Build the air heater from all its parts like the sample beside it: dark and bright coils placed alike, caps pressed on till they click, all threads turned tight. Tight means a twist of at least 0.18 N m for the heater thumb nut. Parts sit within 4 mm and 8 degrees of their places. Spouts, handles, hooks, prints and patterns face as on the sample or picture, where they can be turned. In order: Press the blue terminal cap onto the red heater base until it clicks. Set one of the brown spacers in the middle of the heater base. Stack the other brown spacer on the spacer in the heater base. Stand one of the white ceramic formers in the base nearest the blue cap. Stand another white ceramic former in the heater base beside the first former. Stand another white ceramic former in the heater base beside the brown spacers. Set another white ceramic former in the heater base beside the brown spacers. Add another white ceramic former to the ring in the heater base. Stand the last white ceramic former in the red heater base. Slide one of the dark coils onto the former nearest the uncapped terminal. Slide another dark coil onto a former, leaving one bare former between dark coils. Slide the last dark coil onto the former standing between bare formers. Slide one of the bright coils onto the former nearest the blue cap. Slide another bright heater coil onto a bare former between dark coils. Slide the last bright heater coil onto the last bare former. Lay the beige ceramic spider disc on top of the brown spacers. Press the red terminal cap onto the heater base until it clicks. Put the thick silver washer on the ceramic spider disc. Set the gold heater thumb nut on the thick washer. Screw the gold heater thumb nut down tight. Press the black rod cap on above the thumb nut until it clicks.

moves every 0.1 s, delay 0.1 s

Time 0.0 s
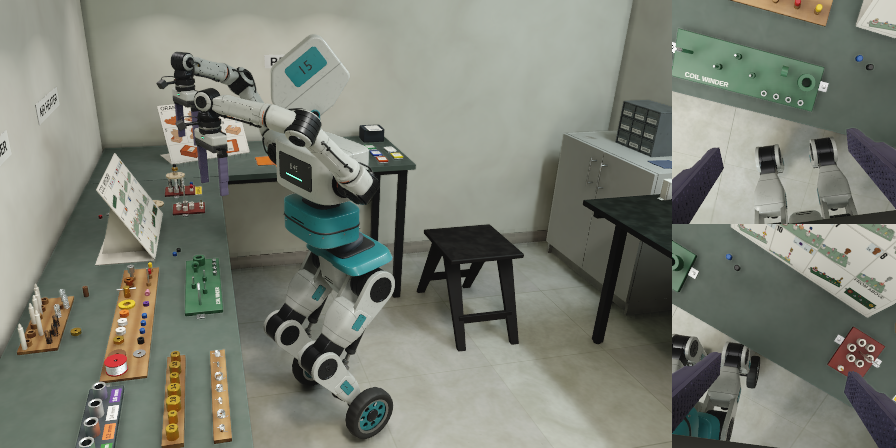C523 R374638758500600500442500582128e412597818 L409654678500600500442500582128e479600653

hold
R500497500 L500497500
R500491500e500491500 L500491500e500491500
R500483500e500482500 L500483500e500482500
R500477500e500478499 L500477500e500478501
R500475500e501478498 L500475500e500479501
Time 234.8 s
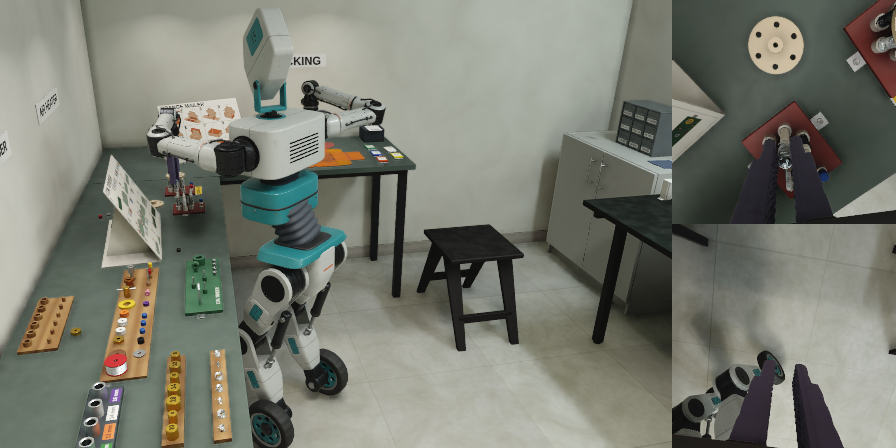C523 R476681875502600492597500523019e540632848 L343697810500600500530500596014e355635736

L500510500
L500509500
L500512500
L500517500
L500520500
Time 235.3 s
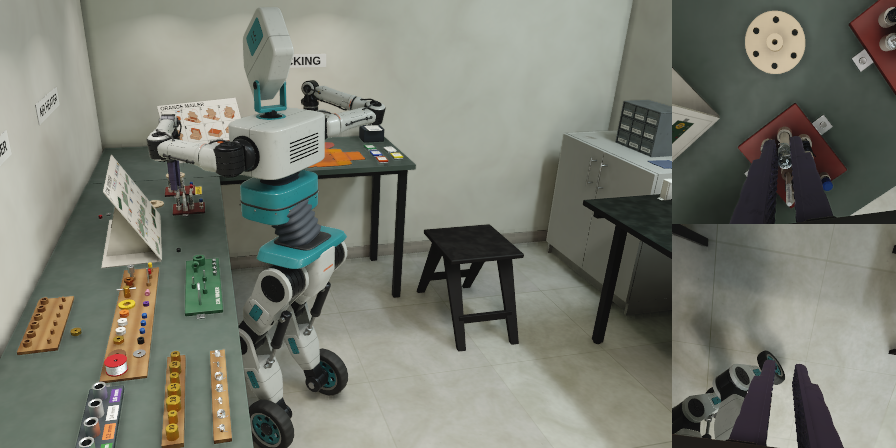C523 R476681875502600492597500523019e540632848 L343703810500600500530500596014e355638736

L500521500
L500515500
L500509500
hold
hold
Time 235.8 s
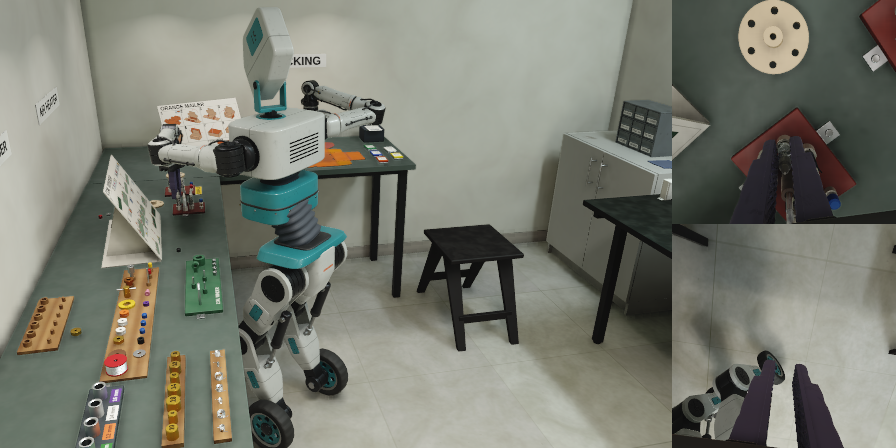C523 R476681875502600492597500523019e540632848 L343712810500600500530500596014e355642736

L500501500500500500506
hold
hold
hold
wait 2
L500493500
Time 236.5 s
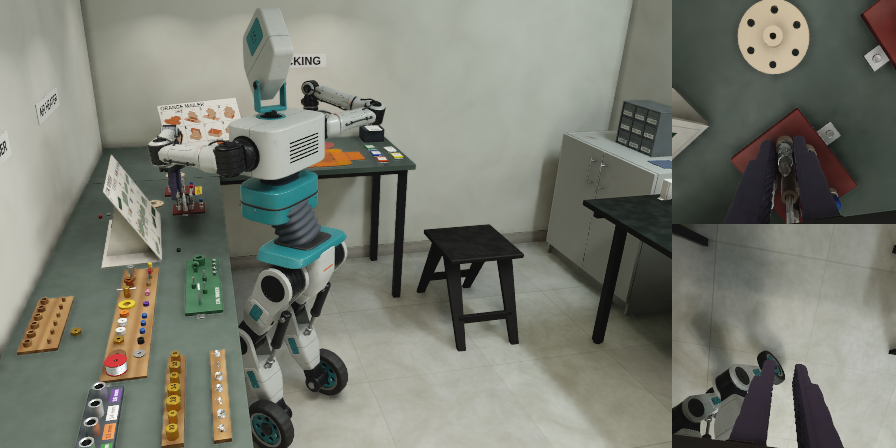C523 R476681875502600492597500523019e540632848 L343713810500600500530500596020e355643736

L500486500
L500475500
L500466499
L502459497
L505459491
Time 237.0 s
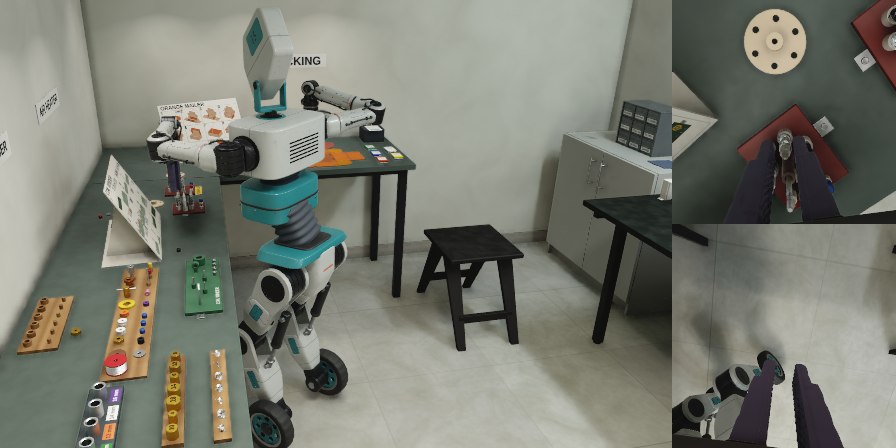C523 R476681875502600492597500523019e540632848 L343702810500600500530500596020e354637736

L512469477500499500500
L518480464
L521488457500499500500
L522492456
L523494456499499499500
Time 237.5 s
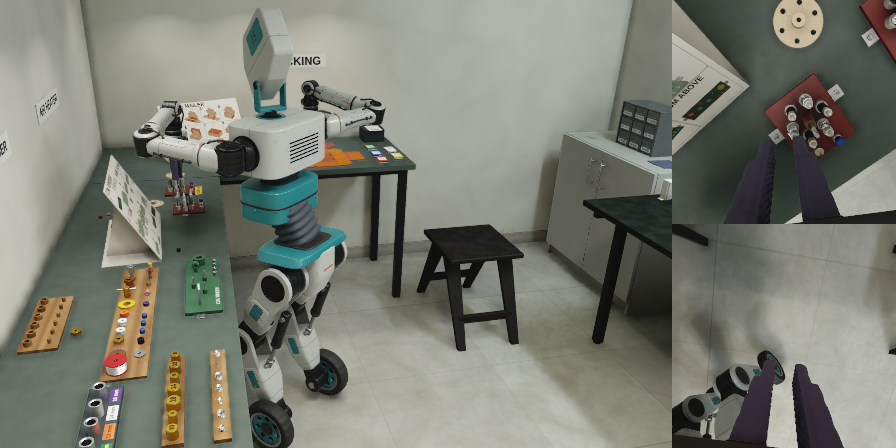C523 R476681875502600492597500523019e540632848 L350687796499600501528500596020e347631721

L523494455
L523494455499499499500
L522493456e495494463
L521494459499499499500e498487465
L519495464e500489471
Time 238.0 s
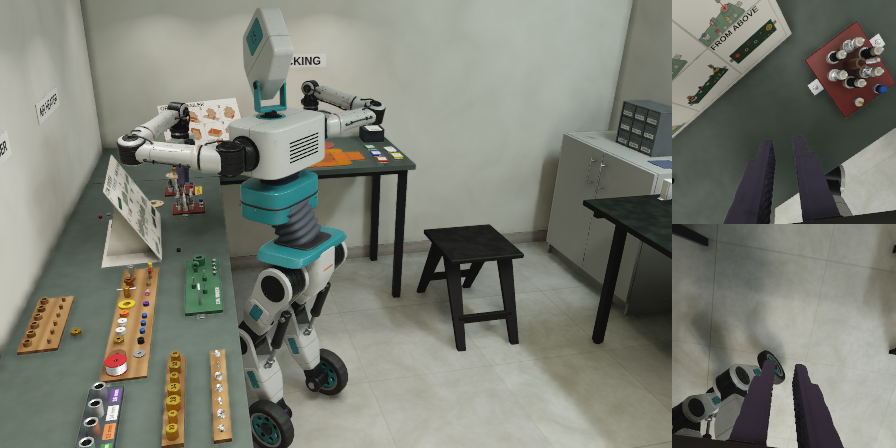C523 R476681875502600492597500523019e540632848 L362683771499600501527499596020e342630700

L514497474499499498500
L508498484
L504500493
L501500499499500500500
hold
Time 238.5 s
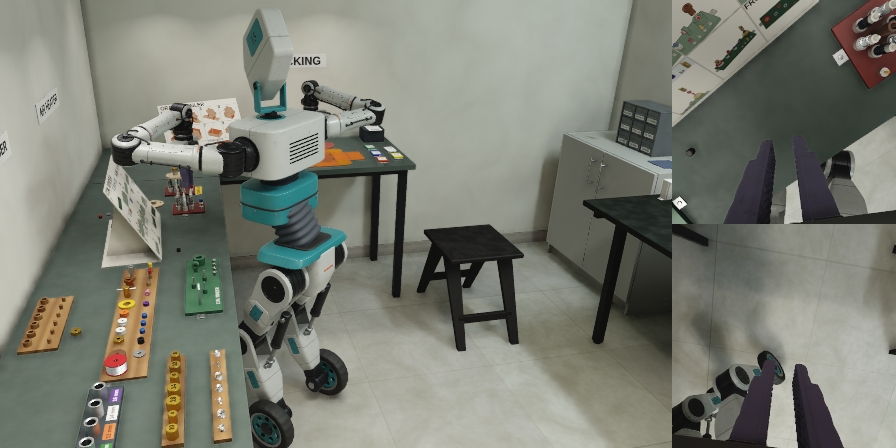C523 R476681875502600492597500523019e540633848 L368681759500600501526499597020e342627689

L500500500
B500500499
B498500494
B493500484
B488500473
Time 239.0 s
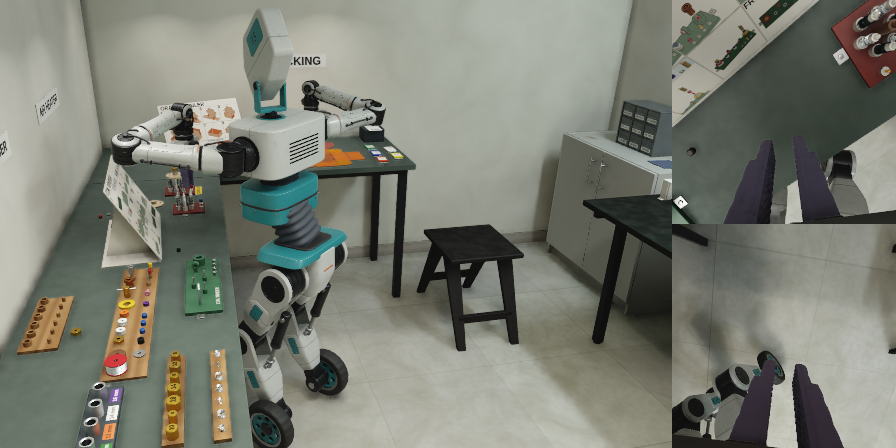C523 R478681874502600492598500522019e543633845 L369681760500600500527500596020e342627692

B483501463
R501500500 B479501453
B476501444
R502500500 L501500501 B473502437
B470502432
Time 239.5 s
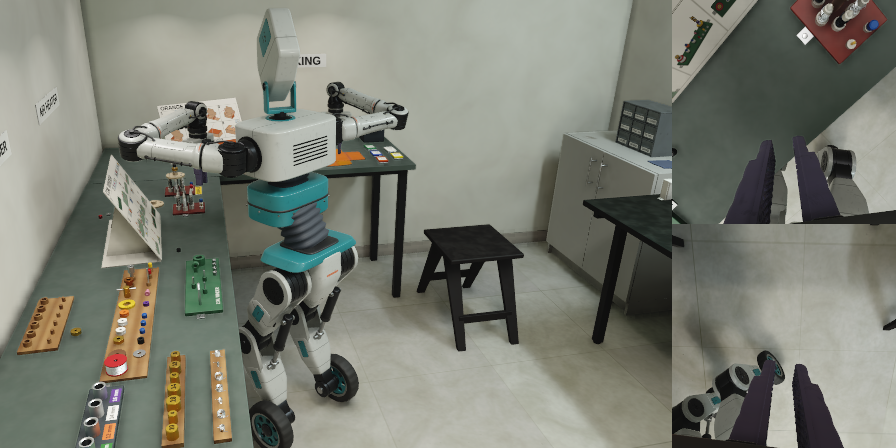C523 R506681865500600492600500507019e565633828 L381681768500600500541500591020e344627704

B468502428
B467502425
B466502424
B466502424
B468503426
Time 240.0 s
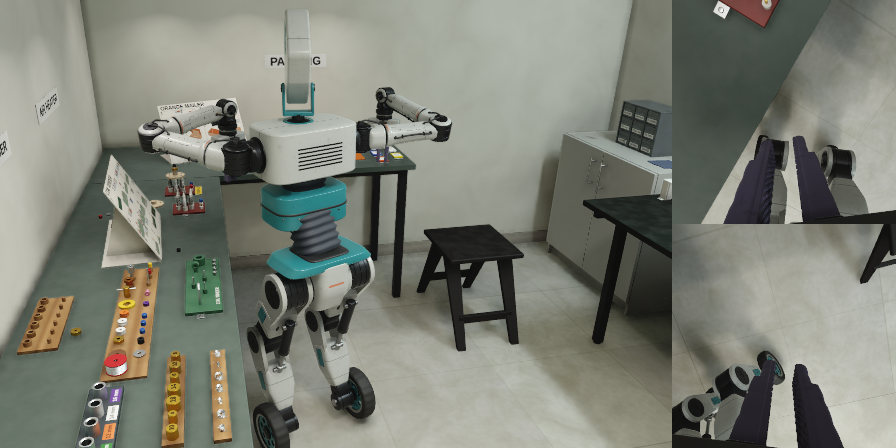C523 R554681836498600492598500479019e600633783 L407681778500600500565500576020e353627727

B470503430
B472502436
B475501443
B478501450
B482501459
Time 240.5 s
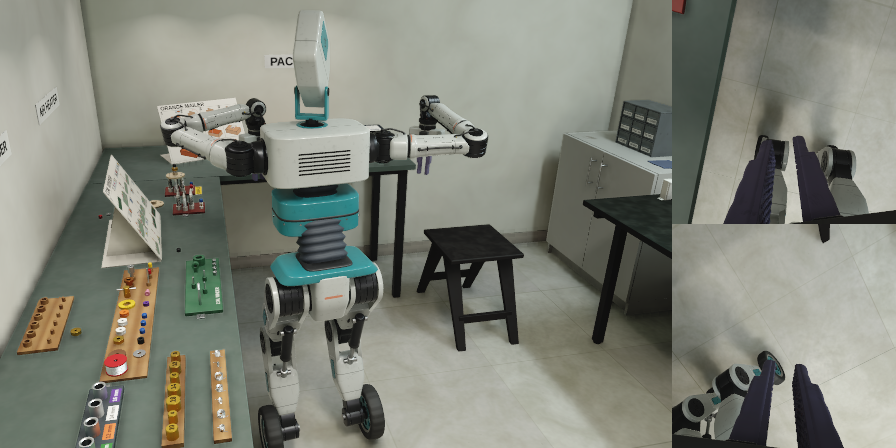C523 R589681797496600493589501454019e620633735 L432681780500600500582500557020e367627745

L499500500 B487500470
R499500501 B492500481
B496500491
R498500501 L499500500 B502500498
R499500501 B510500501
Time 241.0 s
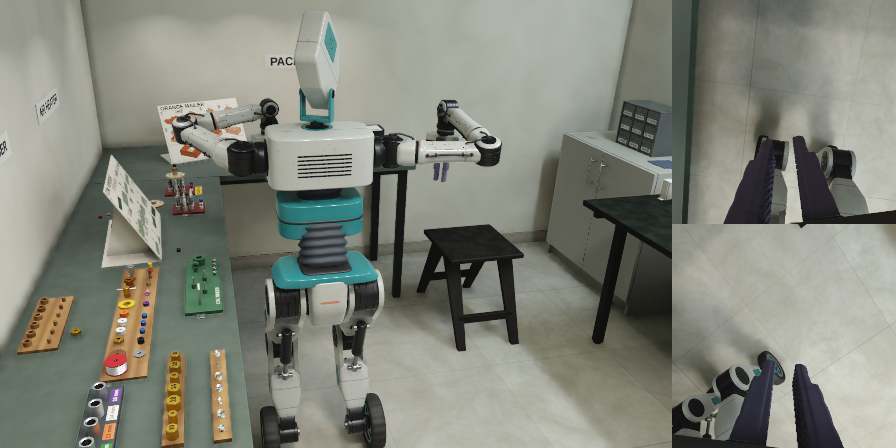C523 R600681780495600494584501445019e624633715 L442681779500600500588500548020e373627751

B518500500
B525500499
B533500499
B540500500
B546500500
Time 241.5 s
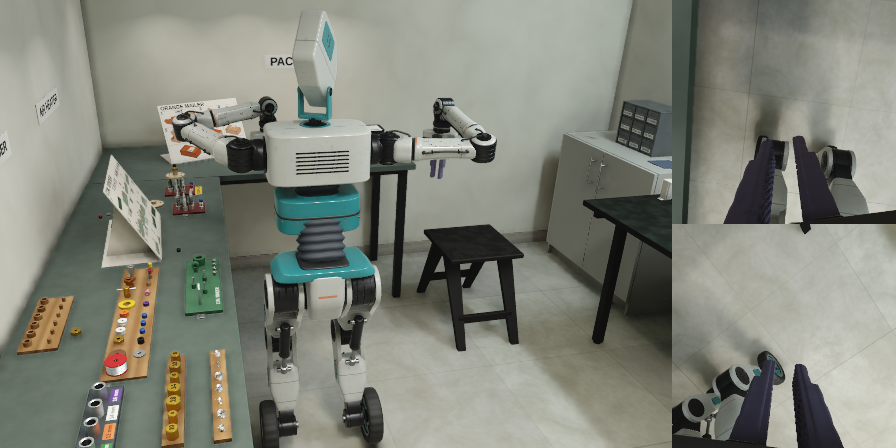C523 R597681791495600494584500445019e622633726 L439681789500600500588500548020e371627762

B551500499
B556500499
B560500500
B564500500
B567500499
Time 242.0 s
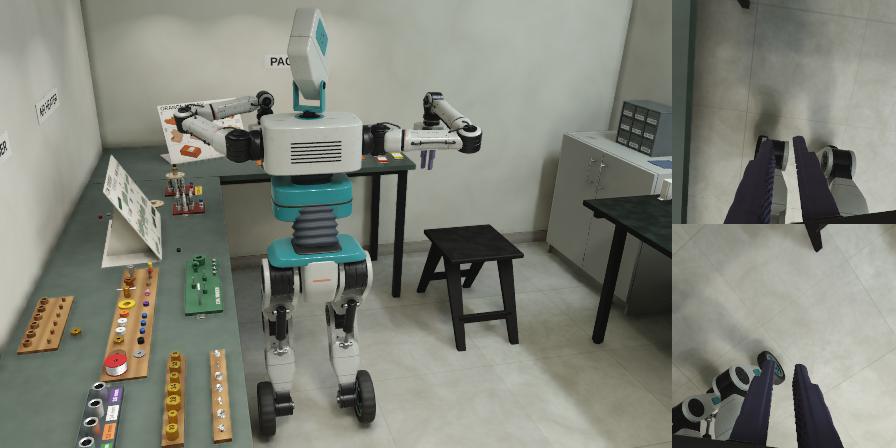C523 R592681820495600493583500445019e616633755 L433681818500600500588500548020e365627791

B569500499
B569500499
B569500499
B568500499
B566500499
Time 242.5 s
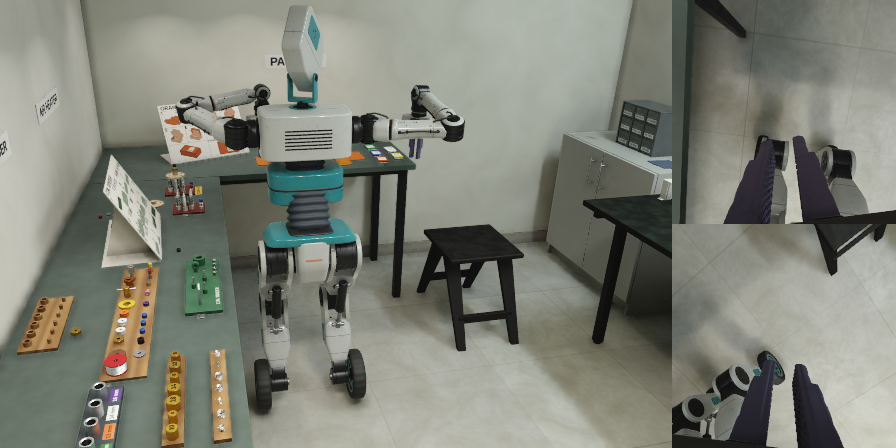C523 R584681857495600493583500445019e608633792 L426681856500600500588500547020e358627829

B563500500
B560500500
B556499499
B550499499
B544500500
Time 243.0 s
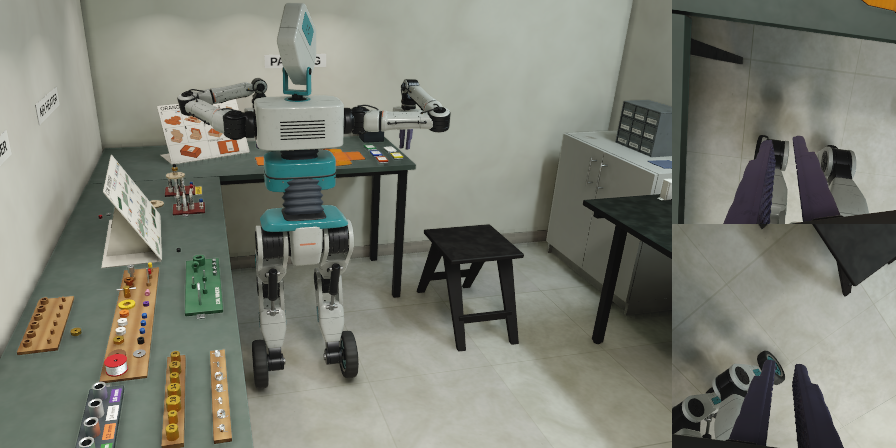C523 R578681894495600493583500444019e601633831 L419681894500600500588500547020e350627868

B538501500
B531500499
B524500499
B516500500
B508500500
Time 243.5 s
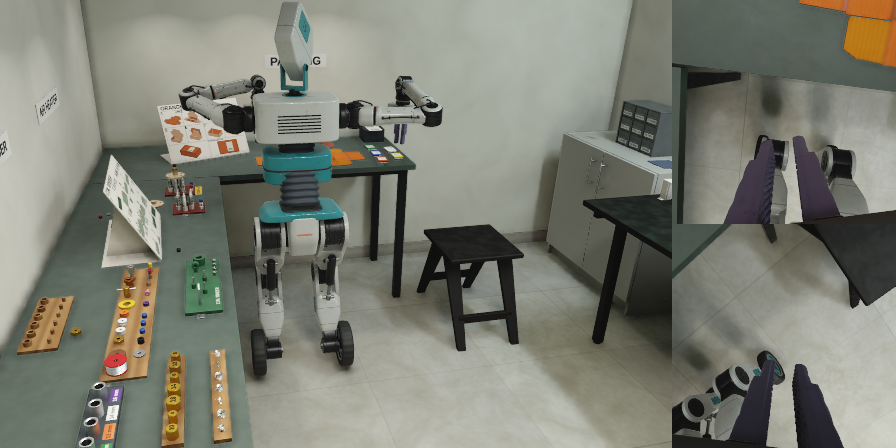C523 R574681911495600493583500444019e598633845 L416681910500600500588500547020e348627883

B502500501
B500500505
L500500500 B501500510
B502500515
B502500520
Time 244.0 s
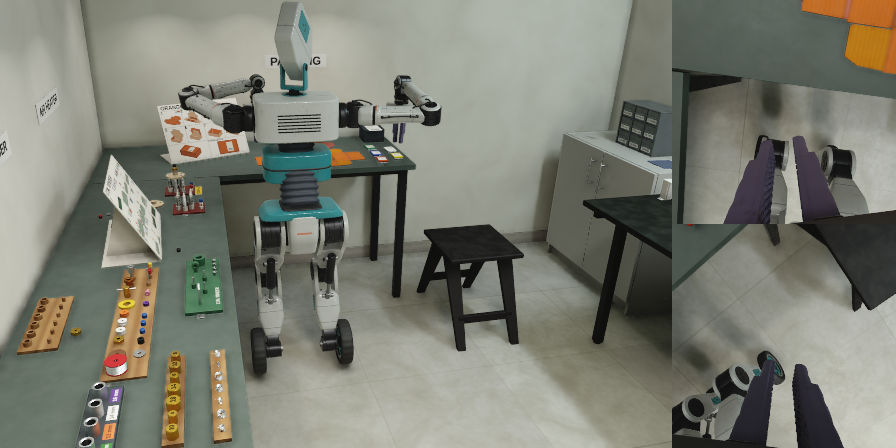C523 R573681914495600493584500446019e597633849 L415681911500600500588500548020e346627883

B502500525
B503500529
R499500501 L499500500 B503500534
B504500539
B504500544
